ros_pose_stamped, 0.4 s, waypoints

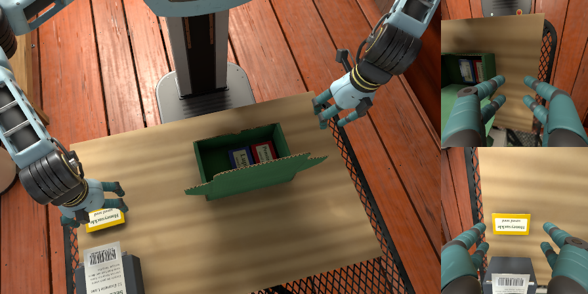R 542 -350 825, -1 1 -100, -8 100 1, 90, tips 19 -53 131, 19 53 131, -19 53 131, -19 -53 131. L 477 197 892, -1 -17 -98, 0 98 -17, 28, tips 18 22 131, 19 -23 131, -19 -23 131, -19 22 131. Base. Camera 773 -133 1560, -39 10 -92, 24 97 0
right_pose: {position: {x: 0.5416, y: -0.3502, z: 0.8253}, orientation: {x: 0.039, y: -0.999, z: -0.006, w: 0.002}}
right_gripper: {position: 0.0899}
right_thumb: {thumb_x: 0.0186, thumb_y: -0.0529, thumb_z: 0.1306}
right_index: {index_x: 0.0186, index_y: 0.0532, index_z: 0.1306}
right_middle: {middle_x: -0.0186, middle_y: 0.0532, middle_z: 0.1307}
right_ring: {ring_x: -0.0186, ring_y: -0.0529, ring_z: 0.1308}
left_pose: {position: {x: 0.4765, y: 0.1968, z: 0.8916}, orientation: {x: -0.001, y: -0.996, z: 0.087, w: 0.004}}
left_gripper: {position: 0.0284}
left_thumb: {thumb_x: 0.0183, thumb_y: 0.0220, thumb_z: 0.1306}
left_index: {index_x: 0.0186, index_y: -0.0226, index_z: 0.1312}
left_middle: {middle_x: -0.0186, middle_y: -0.0226, middle_z: 0.1313}
left_ring: {ring_x: -0.0186, ring_y: 0.0224, ring_z: 0.1305}
base: {forward: 0.0000, left: 0.0000, turn_left: 0.000}

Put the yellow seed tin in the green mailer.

right_pose: {position: {x: 0.5452, y: -0.3573, z: 0.8225}, orientation: {x: 0.022, y: -1.000, z: -0.001, w: -0.003}}
right_gripper: {position: 0.0898}
right_thumb: {thumb_x: 0.0186, thumb_y: -0.0527, thumb_z: 0.1306}
right_index: {index_x: 0.0186, index_y: 0.0529, index_z: 0.1307}
right_middle: {middle_x: -0.0186, middle_y: 0.0528, middle_z: 0.1307}
right_ring: {ring_x: -0.0186, ring_y: -0.0530, ring_z: 0.1309}
left_pose: {position: {x: 0.4763, y: 0.1970, z: 0.8917}, orientation: {x: -0.002, y: -0.996, z: 0.088, w: 0.004}}
left_gripper: {position: 0.0289}
left_thumb: {thumb_x: 0.0183, thumb_y: 0.0225, thumb_z: 0.1306}
left_index: {index_x: 0.0186, index_y: -0.0223, index_z: 0.1320}
left_middle: {middle_x: -0.0186, middle_y: -0.0233, middle_z: 0.1311}
left_ring: {ring_x: -0.0186, ring_y: 0.0228, ring_z: 0.1306}
base: {forward: -0.0001, left: -0.0002, turn_left: 0.000}
